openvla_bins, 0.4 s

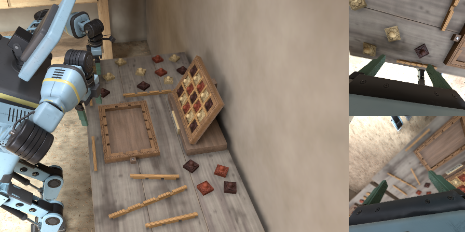R -286 -17 1363, 5 75 66, 25 -65 72, 110. L -382 -253 1958, -4 76 65, 21 65 -73, 110. Base. Camera 1238, 3 -75 -66

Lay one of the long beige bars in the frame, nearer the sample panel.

149 151 96 137 183 167 255 128 128 128 128 128 128 255 128 128 128
